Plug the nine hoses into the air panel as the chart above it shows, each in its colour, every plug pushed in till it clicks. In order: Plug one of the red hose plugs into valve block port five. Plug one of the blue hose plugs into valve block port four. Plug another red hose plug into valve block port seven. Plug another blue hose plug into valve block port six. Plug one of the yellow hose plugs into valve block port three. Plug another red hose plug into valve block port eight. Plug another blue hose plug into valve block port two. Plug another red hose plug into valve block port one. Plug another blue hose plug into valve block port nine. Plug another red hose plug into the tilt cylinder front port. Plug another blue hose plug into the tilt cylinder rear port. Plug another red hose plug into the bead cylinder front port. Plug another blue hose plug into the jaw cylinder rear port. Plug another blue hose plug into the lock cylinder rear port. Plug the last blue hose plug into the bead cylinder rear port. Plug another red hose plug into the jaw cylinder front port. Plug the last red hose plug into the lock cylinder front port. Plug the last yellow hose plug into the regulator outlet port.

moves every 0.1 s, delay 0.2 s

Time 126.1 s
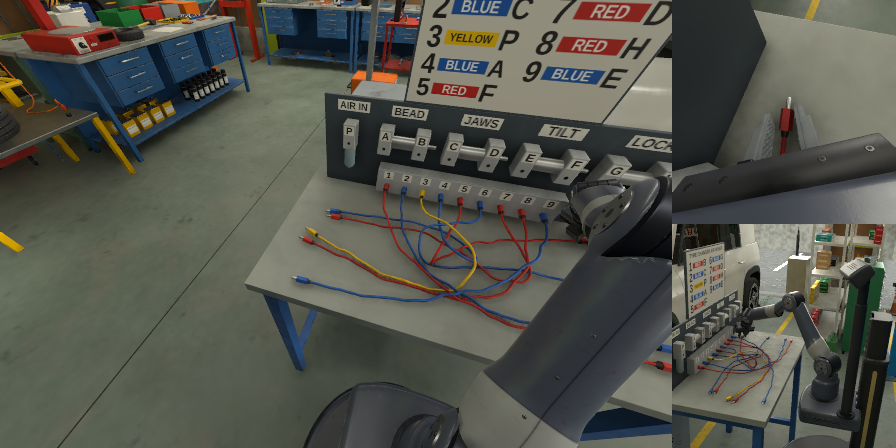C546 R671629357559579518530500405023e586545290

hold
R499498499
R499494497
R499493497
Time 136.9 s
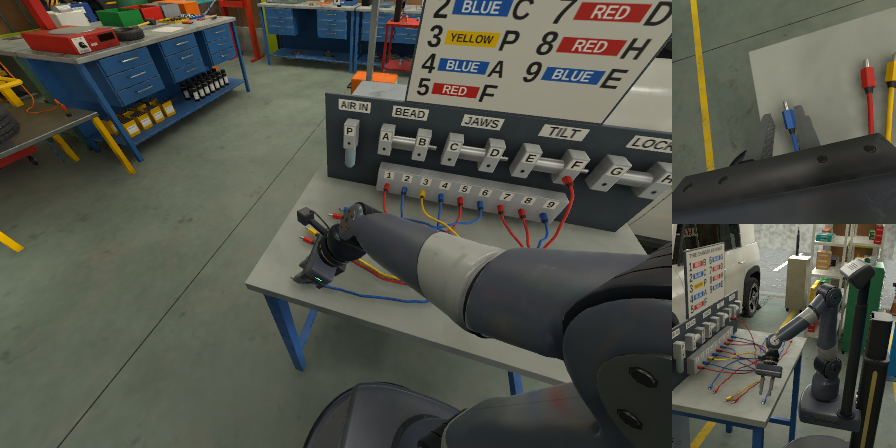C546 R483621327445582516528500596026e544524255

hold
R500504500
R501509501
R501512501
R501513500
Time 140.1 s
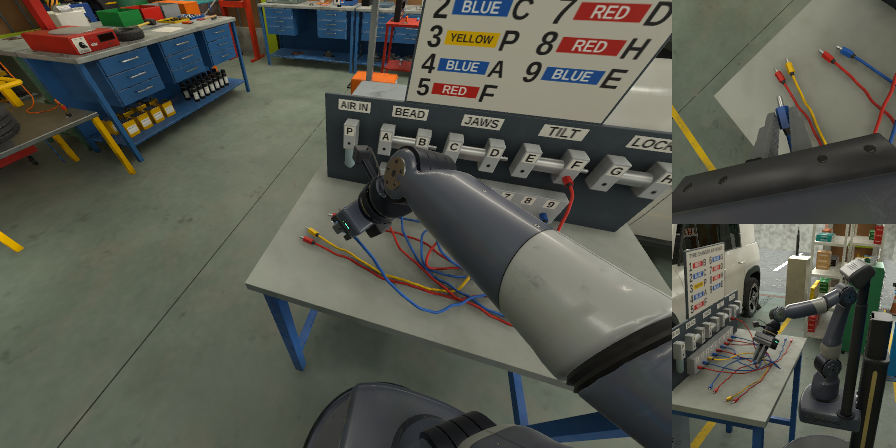C546 R507592338462582543575501566015e551524235

R549485513500518500500
R552488513500518499500
R554492512500516499500
R555495512500515499500
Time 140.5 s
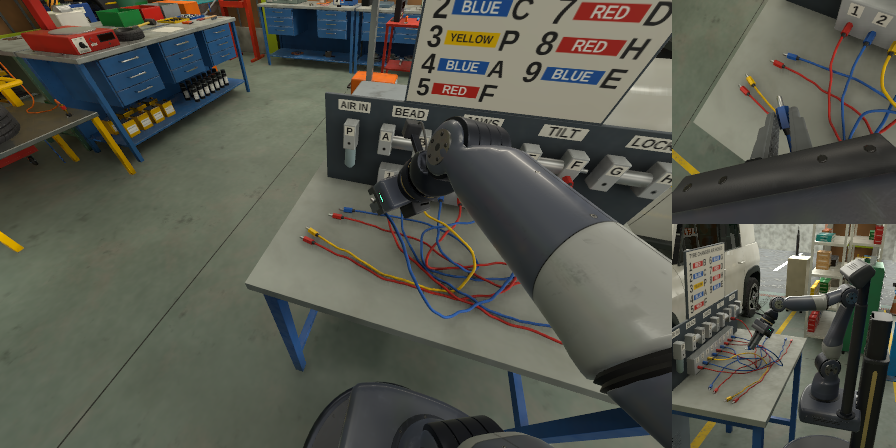C546 R527585344475582552590501543015e550525231

R555497512500514499500
R555498511500514499500
R555498511500514500500
R554498511500514500500
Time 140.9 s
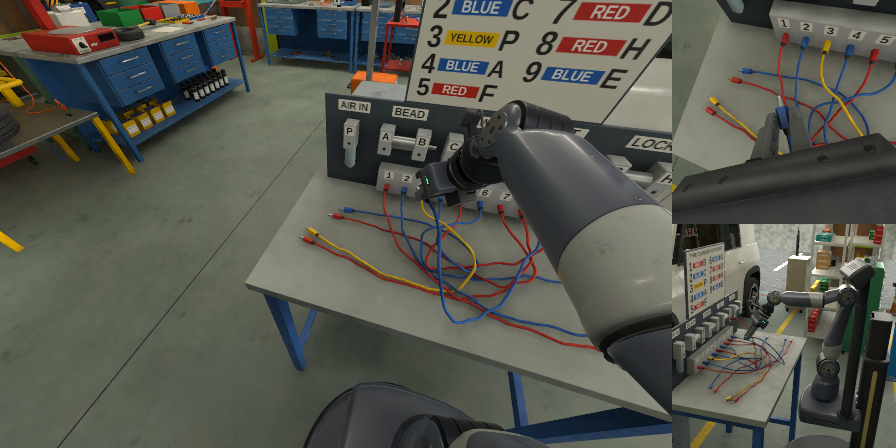C546 R551582350487582556598501522015e547524233

R555498511500514499500
R555498511500514499500
R555498511500513499500
R555499512500513499500
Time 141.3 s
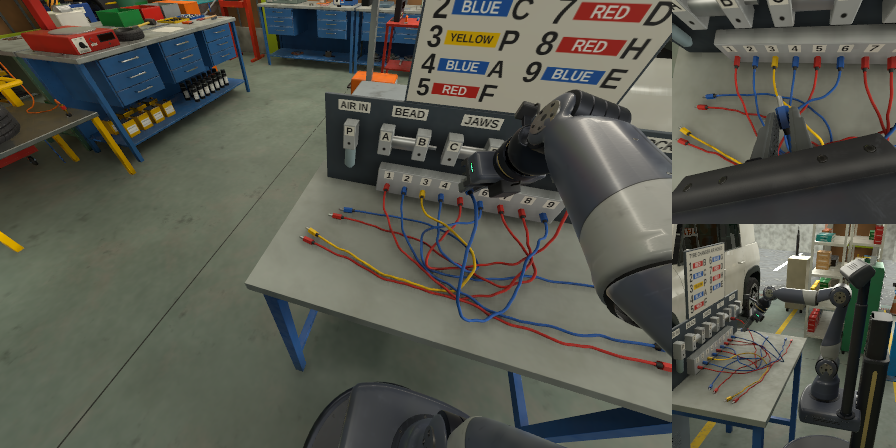C546 R572581353498582557600501503015e546524241

R554499512500514500500
R552501513500513500500
R546506516500511499500
R539511520500509499500
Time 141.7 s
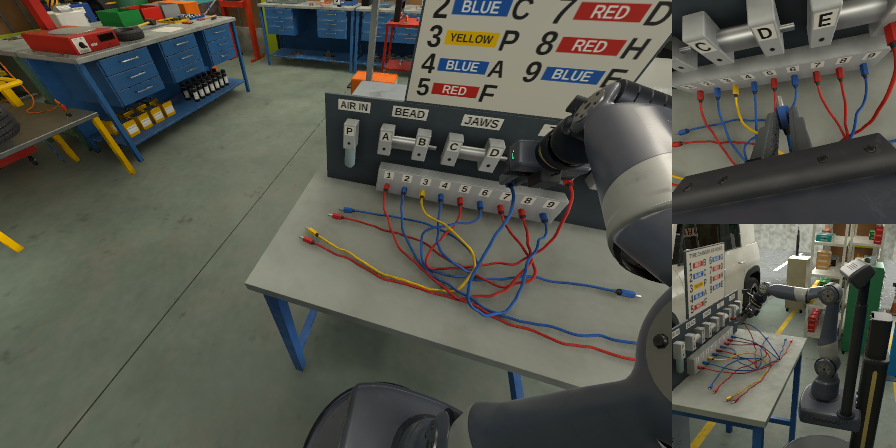C546 R595580358509582556598501483015e551524251

R527516522500506499500
R518519522
R510516518501501500500
R505511511
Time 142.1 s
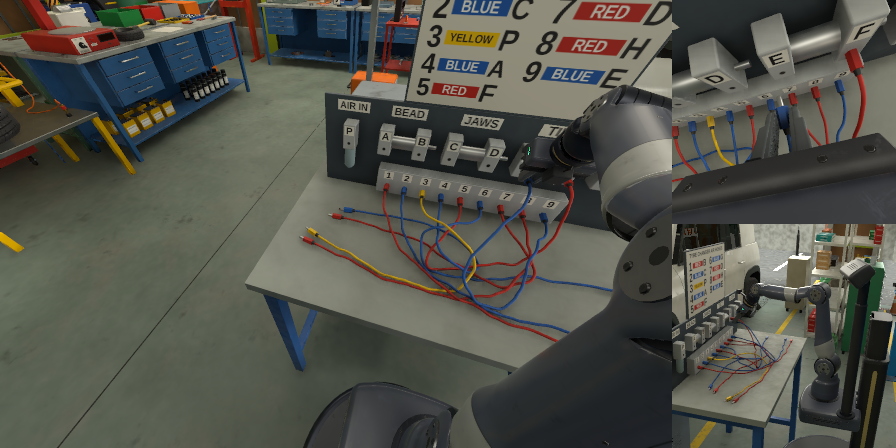C546 R612585367517583554595500469015e558526264

R501505505
R500501501
hold
hold
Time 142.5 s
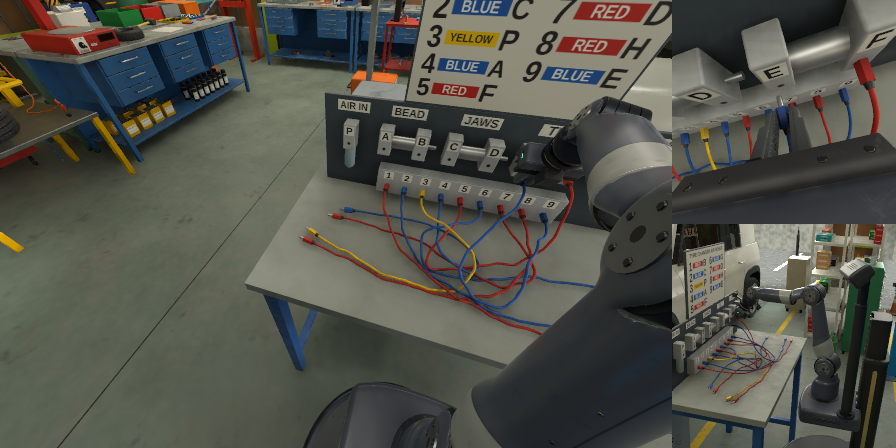C546 R615590372518582554595500468015e562528269

hold
hold
hold
hold
R499499499
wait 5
R505499501
R508499503500501500500
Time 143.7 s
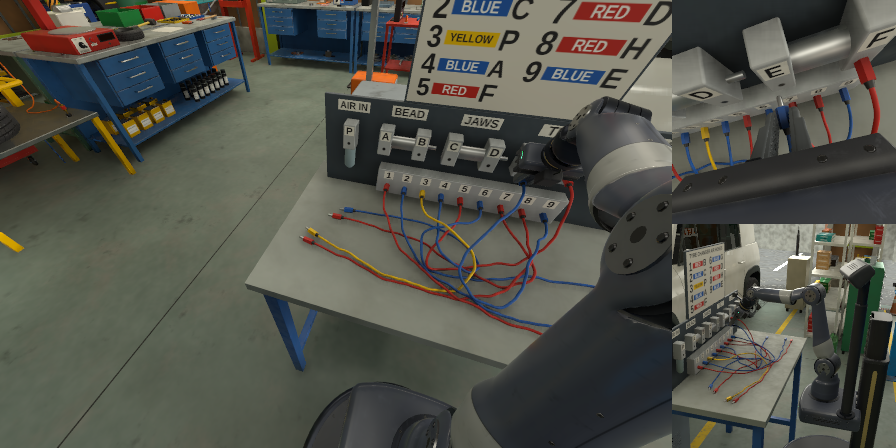C546 R615590372518582554595500469015e562528269

R507499505
R504499505
R502499506
R502499507
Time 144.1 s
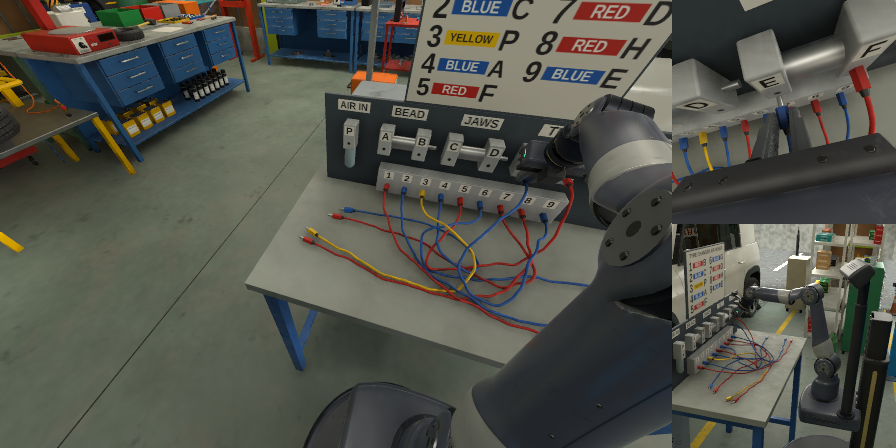C546 R617590374518582554595500468015e563528271

R503500508
R504500510
R504500510
R504500510
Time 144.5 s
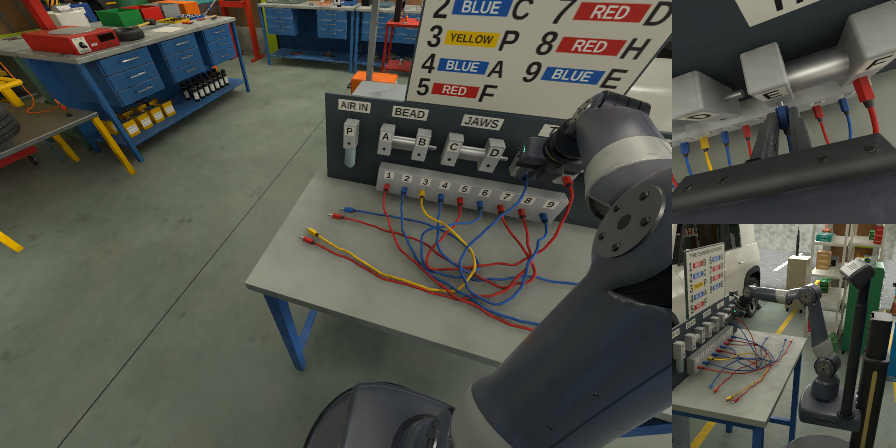C546 R618590377518582554595501468015e564529274

R503500508
R503500506
R502500502
R500500499
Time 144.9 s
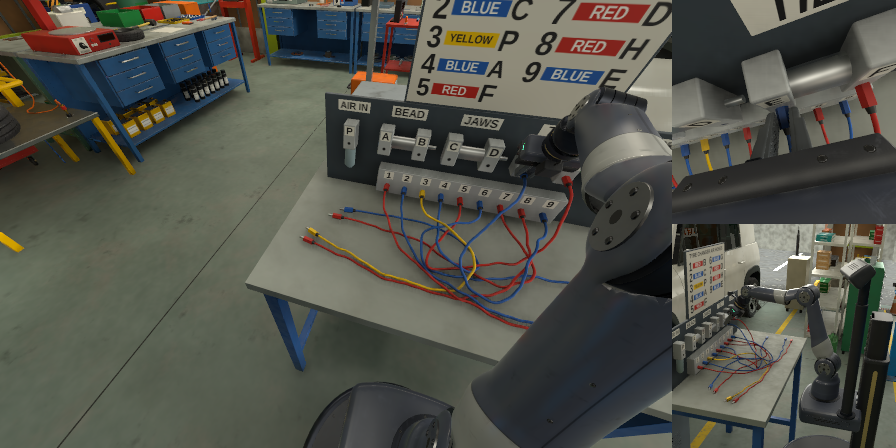C546 R619590379517583553595501468015e566530277

R500500498
hold
hold
R500500498500500500515
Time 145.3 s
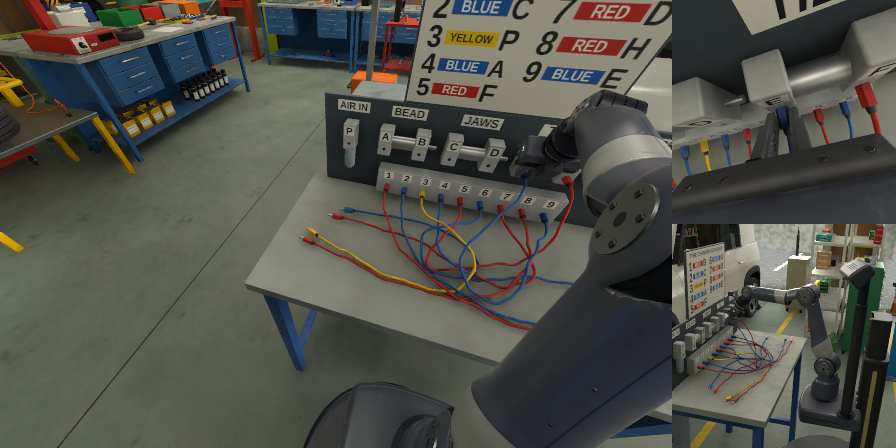C546 R618590378518582554595500468015e565530275

R500500498500500500511
hold
hold
R499496497
R498490492
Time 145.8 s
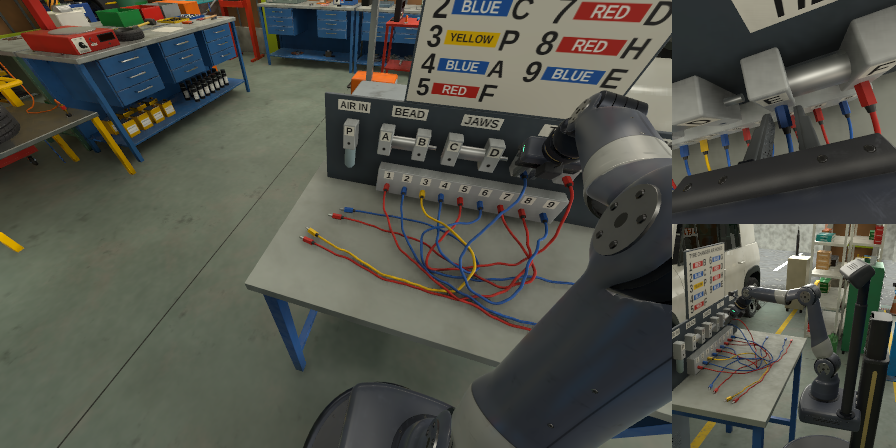C546 R618590378518582554595500468026e565530275

R497481483500501500500
R495471472500503500500
R498474464500507500500
R506487460500513500500
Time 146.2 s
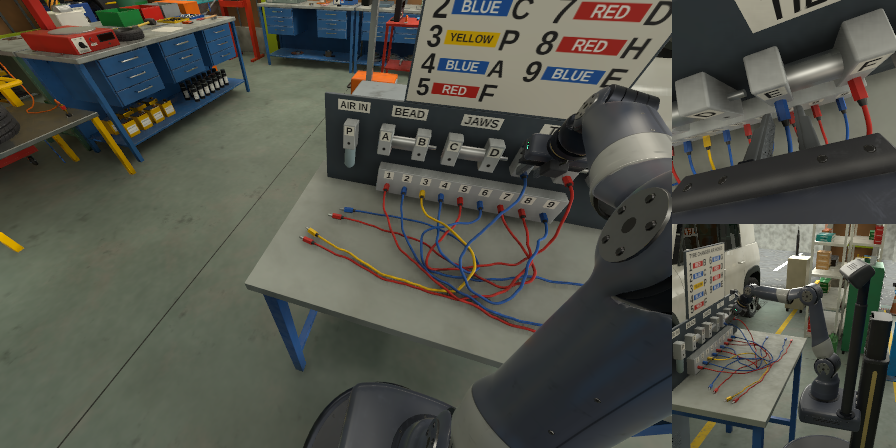C546 R618587376518582554595500468026e563528271

R513499460500517500500
R516506462500518500500
R517510464500518500500
R518512464499519500500
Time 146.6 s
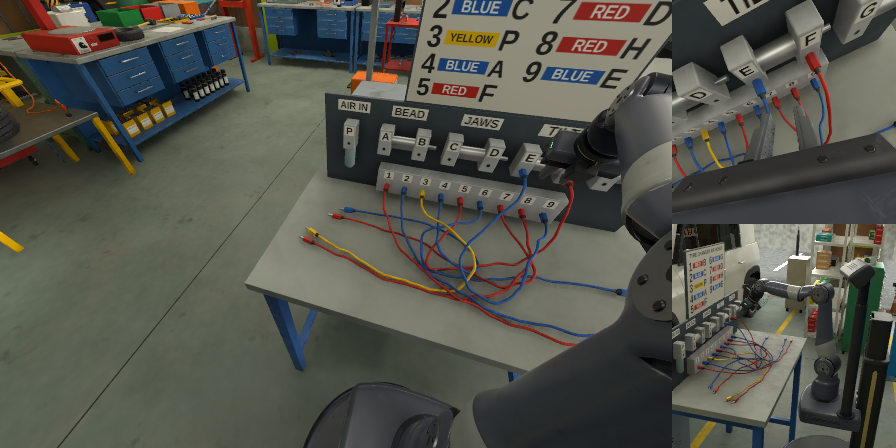C546 R620579358528582550587500451026e556525259

R517511465499519500500
R517510465500519500500
R517510465500518500500
R517511465499518499500
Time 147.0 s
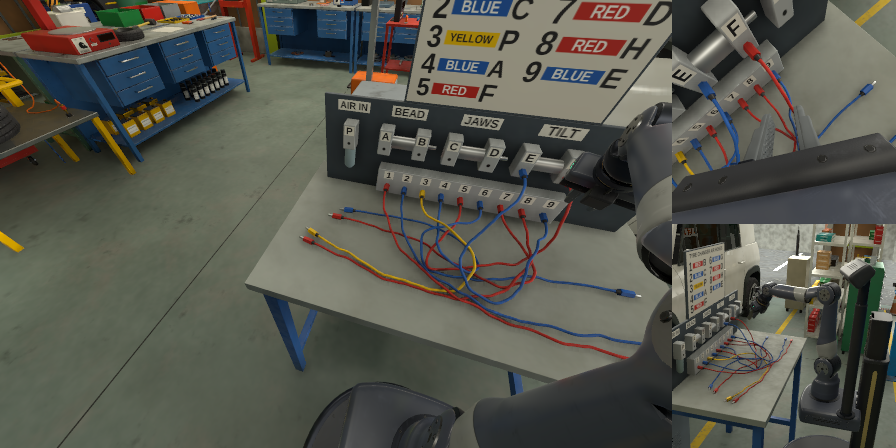C546 R627584342540582541570501429026e553524252

R517511465499519499500
R517511465500519500500
R517511465500519500500
R517511465499519500500
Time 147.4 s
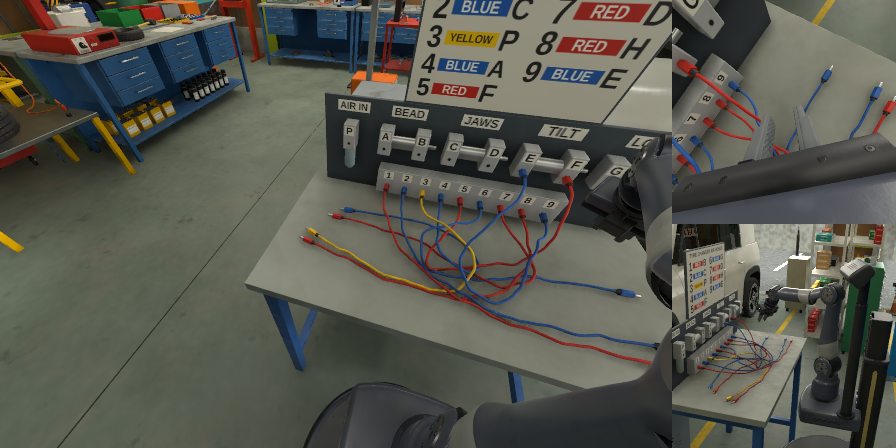C546 R634589327550582528548500412026e550524249

R516511465499519500500
R516510466500518500500
R517510466500518500500
R517511465500519500500
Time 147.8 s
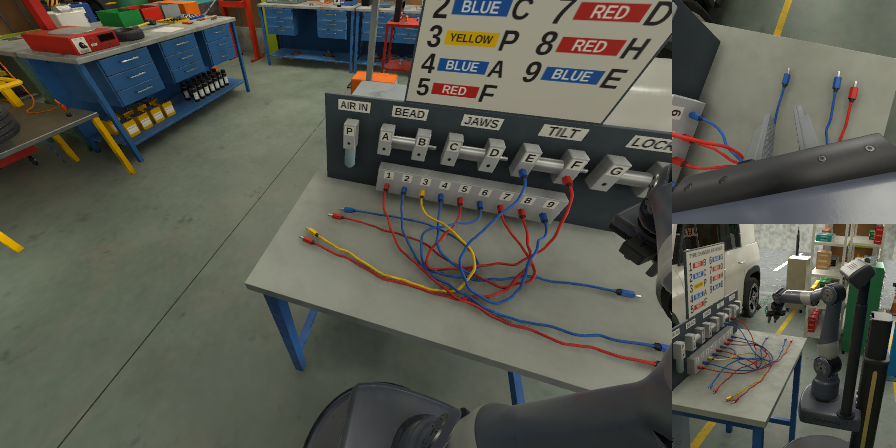C546 R642594312556582512521500402026e550524249

R517513465499519500500
R517517465499518499500
R515523468500515499500
R513529472500511500500
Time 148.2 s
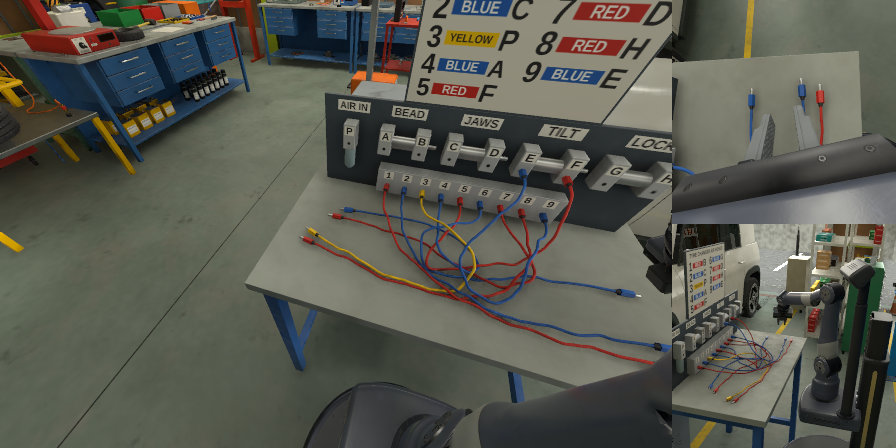C546 R648598299557582499497501400026e553524250

R511534477499508500500
R509535483
R505530489500502500500
R503522493500501500500
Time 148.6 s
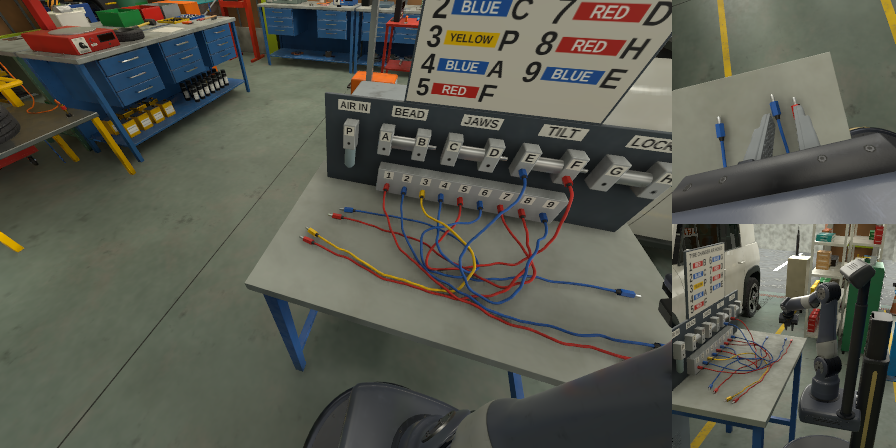C546 R655611284555582486475500403026e559524253

R502512497
R500504499
hold
hold
